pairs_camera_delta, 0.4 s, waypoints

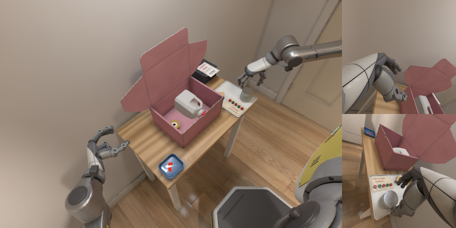R 406 -149 984, 9 58 81, -100 3 9, 66, tips 12 10 134, 26 92 136, 7 91 135, -11 44 71. L -186 79 676, 60 -44 67, 79 45 -41, 65, tips 12 -10 134, 26 -91 136, 7 -91 135, -11 -43 71. Base. Camera 860, -9 -58 -81

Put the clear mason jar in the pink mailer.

R: position x=+0 y=+8 z=+10 grip=+3 thumb thumb_x=+0 thumb_y=-2 thumb_z=+0 index index_x=+0 index_y=+3 index_z=+0 middle middle_x=+0 middle_y=+3 middle_z=+0 ring ring_x=-1 ring_y=+0 ring_z=-1 | L: position x=+0 y=+0 z=+0 grip=+1 thumb thumb_x=+0 thumb_y=-1 thumb_z=+0 index index_x=+0 index_y=+0 index_z=+0 middle middle_x=+0 middle_y=+0 middle_z=+0 ring ring_x=+0 ring_y=+0 ring_z=+0
